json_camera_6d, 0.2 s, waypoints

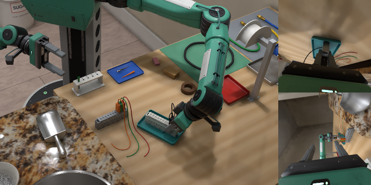R -257 -95 1420, 82 48 -31, -16 71 68, 68. L 110 115 1477, -48 42 77, -55 54 -64, 19. Camera 1973, 7 -73 -68
{"right": {"position": [-0.257, -0.095, 1.420], "rotation": [-0.552, 0.511, -0.659, -0.155, 0.714, 0.683], "gripper": 0.068}, "left": {"position": [0.110, 0.115, 1.477], "rotation": [0.686, 0.727, 0.032, -0.547, 0.544, -0.637], "gripper": 0.019}}

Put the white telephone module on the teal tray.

{"right": {"position": [-0.257, -0.095, 1.420], "rotation": [-0.554, 0.510, -0.658, -0.154, 0.714, 0.683], "gripper": 0.068}, "left": {"position": [0.110, 0.115, 1.477], "rotation": [0.689, 0.724, 0.026, -0.547, 0.543, -0.638], "gripper": 0.055}}
